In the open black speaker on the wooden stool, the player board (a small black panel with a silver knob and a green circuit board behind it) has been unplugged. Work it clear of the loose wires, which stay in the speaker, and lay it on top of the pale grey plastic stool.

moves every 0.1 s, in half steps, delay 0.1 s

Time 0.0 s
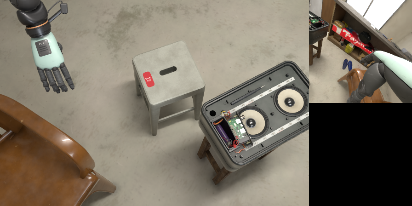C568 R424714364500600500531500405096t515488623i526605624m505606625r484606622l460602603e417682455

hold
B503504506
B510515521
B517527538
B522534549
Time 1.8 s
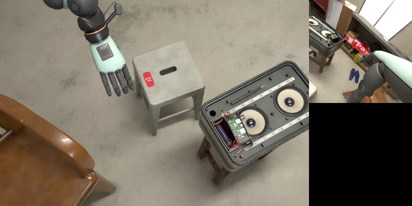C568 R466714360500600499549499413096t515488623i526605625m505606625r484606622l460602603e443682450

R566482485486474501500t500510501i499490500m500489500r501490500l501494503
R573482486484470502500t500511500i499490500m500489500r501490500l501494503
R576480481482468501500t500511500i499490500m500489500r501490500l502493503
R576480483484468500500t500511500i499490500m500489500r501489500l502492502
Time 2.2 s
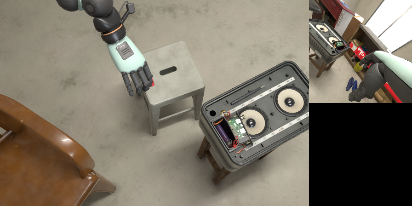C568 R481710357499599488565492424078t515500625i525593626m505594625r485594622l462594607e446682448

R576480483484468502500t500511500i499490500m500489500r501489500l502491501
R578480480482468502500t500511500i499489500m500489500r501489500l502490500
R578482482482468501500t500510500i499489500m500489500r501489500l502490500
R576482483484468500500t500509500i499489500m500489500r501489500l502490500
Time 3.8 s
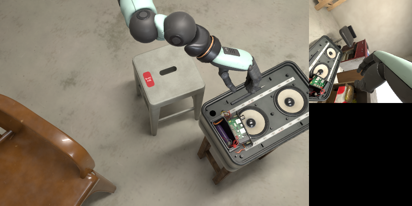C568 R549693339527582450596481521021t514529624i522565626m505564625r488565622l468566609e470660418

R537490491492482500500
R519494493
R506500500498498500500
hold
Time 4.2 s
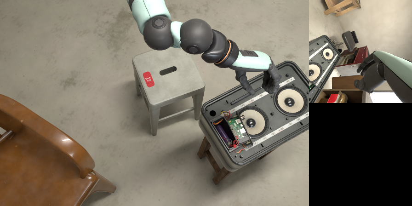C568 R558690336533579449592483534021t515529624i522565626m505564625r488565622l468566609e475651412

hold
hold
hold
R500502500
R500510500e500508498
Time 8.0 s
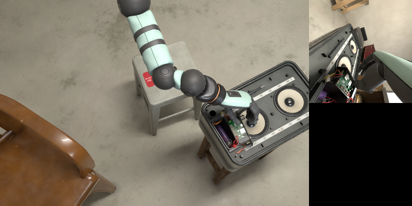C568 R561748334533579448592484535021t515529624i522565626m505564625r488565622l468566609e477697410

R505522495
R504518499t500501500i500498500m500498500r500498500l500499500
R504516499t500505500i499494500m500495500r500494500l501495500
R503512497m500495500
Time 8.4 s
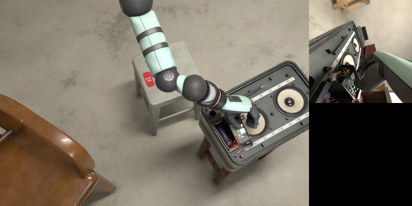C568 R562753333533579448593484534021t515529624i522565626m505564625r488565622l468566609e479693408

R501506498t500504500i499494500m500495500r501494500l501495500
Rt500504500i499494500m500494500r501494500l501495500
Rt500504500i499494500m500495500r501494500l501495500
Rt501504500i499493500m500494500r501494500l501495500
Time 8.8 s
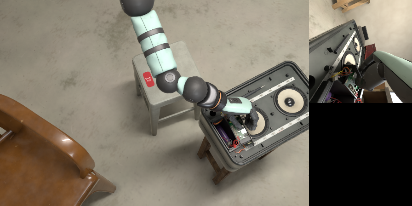C568 R563754333533578447593484534009t514534624i521557626m505557626r488557622l469560609e480691407

Rt501505500i500498499m500495499l501495500
Rt501506500i500499499m500500499l501495500
Rt501506500i500500499
Rt502506498i499494498m500497499r500497500l501496500
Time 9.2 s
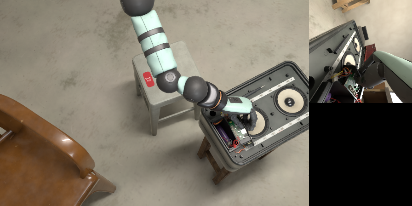C568 R563754333533578448592484535001t514537625i521553626m505553626r489551622l471554609e480691407

Rt503515494i499488496m500494499r500496500l501496500
Rt504524489i499483493m500492497
Rt504527488m500493497
R500496502i499484493
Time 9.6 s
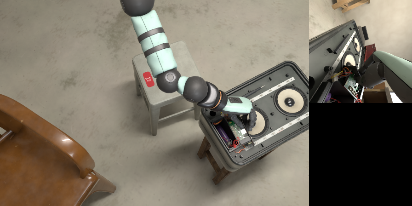C568 R563754333533578448592484535000t514538625i521551626m505552625r489548622l472549610e480691407

R505490503t505526488i499485494r500496498
R509482504t505520492i499490496m500496498
R511476503t505519493i499491497
R509472502r500497498
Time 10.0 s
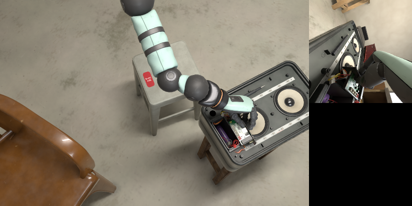C568 R564752333533579448593484535000t513538625i521549625m505551625r489548622l472548609e480692408

R509468502t504520492r500498499
R509460502
R505456503i499488495
R502456501
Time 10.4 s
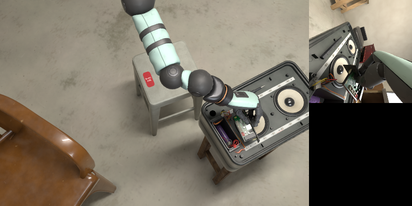C568 R566745334533579448593484535000t514538624i521551626m505551625r489547622l472548609e480694409

R500462500
R500476498500500498500
hold
hold
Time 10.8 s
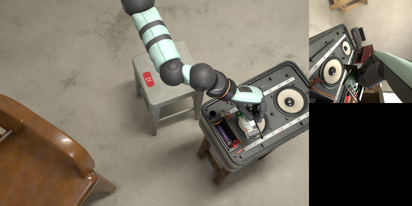C568 R566737334533578447592484534000t514539624i521552626m505552625r489547622l472548609e480695410

hold
R489498521500502498500
R474498546500506498500
R463502567501506498500t503520492i499487495m500495497
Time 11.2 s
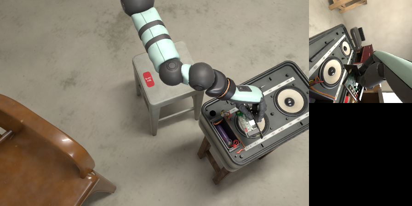C568 R565736335534578447593483534000t514539624i521552626m505552625r489547622l472548609e479698412

R460498572501506496500t504523490i499485494m500494497r500498499
R454498578499508494500t504526489i499483493m500493496
R449504591500508494500
R446508598500508494500
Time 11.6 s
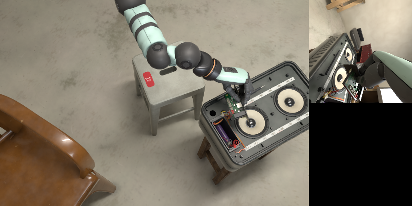C568 R556736351533577445594480529000t514539624i521551626m505551625r489547622l472548609e471715427

R445510594500508492500
R445516594500508492500
R447520594500508494500
R449526591500510494500
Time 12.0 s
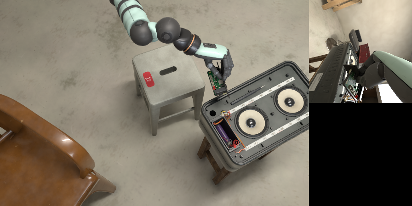C568 R544739373534575443594475523000t514539624i521551626m505551625r489547622l472548609e461729448

R450534589500510494500
R450544589500508494500t504524490i499485494
R453552584500508494500t504522491i499486494m500494497
R457562577500510494500t504519492i499488495m500495497
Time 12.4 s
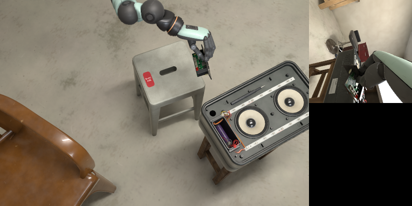C568 R533746393533574441594470516000t514539624i521551626m505551625r489547622l472548609e451736475

R460572570500510494500t503519493i499489496r500499499
R464582563499508494500m500495498
R468590553499508494500
R476598543500510494500
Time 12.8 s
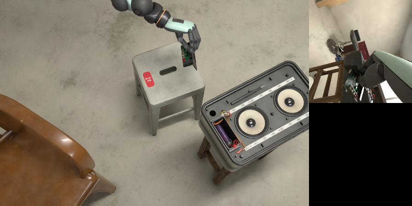C568 R524762409533572439593466509000t514538624i521551626m505551625r489547621l472548609e442734501

R482602534500510494500
R485604522499508494500
R489606515499508494500
R496598509500508494500t504521491i499487495m500493496
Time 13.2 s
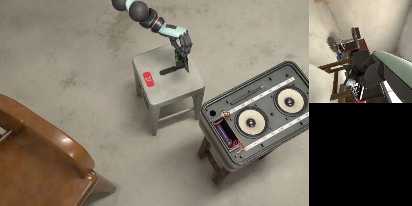C568 R519784417532570437592461503000t514538624i521551626m505552625r489546621l472548609e438731510

R499588504500508494500t505524490i499486494r500499500
R499570502t505526488i499485493m500492495
R500552500500502500500
R500530500t505524490i499485494r500499500
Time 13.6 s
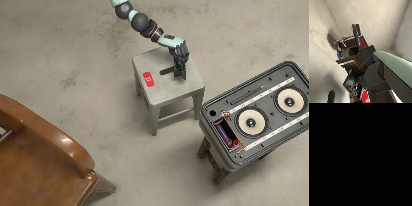C568 R518804418531569435590457498000t514539624i521551626m505552625r489545621l472548609e438733504

Rt504517494i499488496m500494497
Ri499487495
Rt504518493
R502500500i499490496
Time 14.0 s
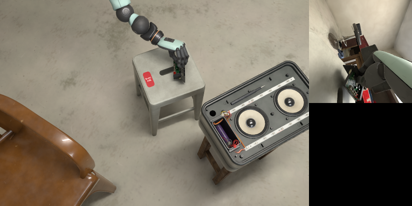C568 R518808418531569435590457498000t514538624i521550626m505551625r489544621l472548609e439734502

R500510500501500498500
R498518500503500495500
R500518498500500494500
R500516498501500496500t503517494i499492497m500495498
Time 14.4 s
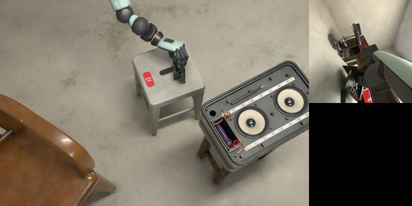C568 R518810418532569436590456497000t514538625i521550625m505551625r489544621l472548609e440734500

R500512500t501507498i500497499m500498499
R500510500t500499500i500501500m500501500
Rr500501500l500501500
Rt501499500m500501500r500502500
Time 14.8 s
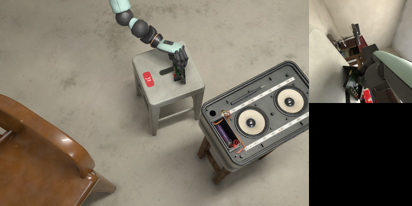C568 R518812418534569436589454497000t512537625i521550626m505552625r489544621l472548609e442735498

Rt502499500i500502501m500501500l500502500
Rt502498500i500504501m500502500r500504501l499503500
Rt503494500i501510501m500506500r499511502l499505500
Rt504490500i502516499m500509500r499517502l497512500
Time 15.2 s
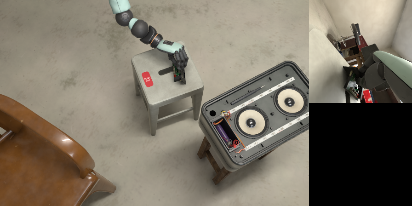C568 R518812418534569435589454497002t512536624i521551626m505554625r489546620l471550609e442735498

R497504505500498500500t505487500i502519498m500509500r498521500l497514500
R494498508t505487500i502517498m500506500r499513500
R492486508t505489500i500503499m500503500r500504500
R490470509t504491500i500498500m500504500r500501500l499504500
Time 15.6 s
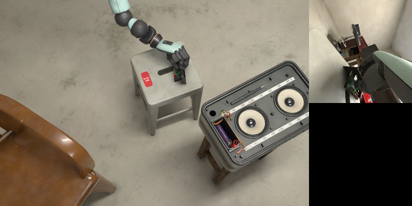C568 R517812418534568436589454498026t515525624i522569625m505563625r488566621l468564609e443734499

R489450505t499496500i500499500m500507500r500504500l499506500
R491438504t498497501i501506501m500509501r499508500l498509500
R493428504t497495501i501509501m500510501r499510500l498510500
R495424503t499497501i501507500m500507500
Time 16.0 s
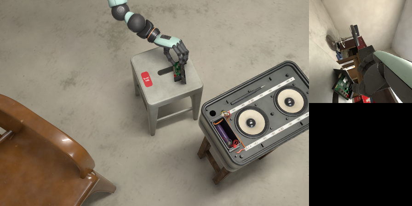C568 R515802419534569436589454498038t516518624i523570625m505570625r487570622l467571609e441732507

R497428503t499499500
R498440500500500500500t500501500
R500458498m500501500r500501500
R500476500t500501500
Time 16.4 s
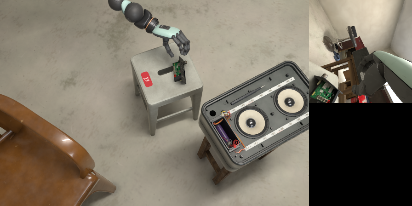C568 R514786420534569436589454498047t515515624i523577625m505577625r487577621l465578609e440730515

R500490500
hold
hold
hold
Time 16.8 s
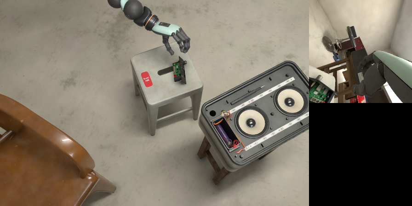C568 R514783420534569436589454498047t515516624i523577625m505578625r486578621l465578609e440729516

hold
hold
hold
hold
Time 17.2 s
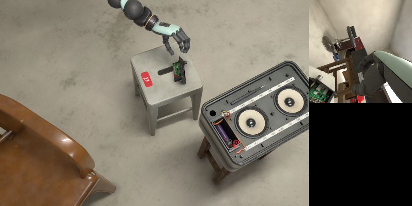C568 R514783420534569436589454498047t515516624i523577625m505578625r486578621l465578609e440729516

hold
hold
hold
hold
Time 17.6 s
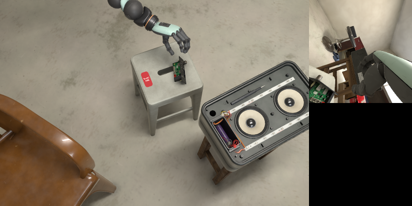C568 R514783420534569436589454498047t515516624i523577625m505578625r486578621l465578609e440729516

done
